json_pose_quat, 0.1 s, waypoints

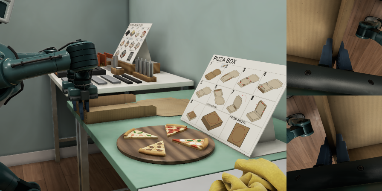R 387 -66 824, 3 0 -100, 100 0 3, 9. L 386 77 825, 3 1 -100, -100 0 -3, 9. Base. Camera 117 -1331 1198, 38 90 -22, 92 -39 0
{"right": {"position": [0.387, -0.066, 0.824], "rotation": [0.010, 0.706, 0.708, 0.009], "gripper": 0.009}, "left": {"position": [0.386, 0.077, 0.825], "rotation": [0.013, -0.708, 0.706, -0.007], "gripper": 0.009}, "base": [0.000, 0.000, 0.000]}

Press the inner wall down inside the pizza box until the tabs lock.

{"right": {"position": [0.391, -0.066, 0.824], "rotation": [0.003, 0.706, 0.708, 0.002], "gripper": 0.023}, "left": {"position": [0.391, 0.077, 0.825], "rotation": [0.012, -0.708, 0.706, -0.007], "gripper": 0.005}}
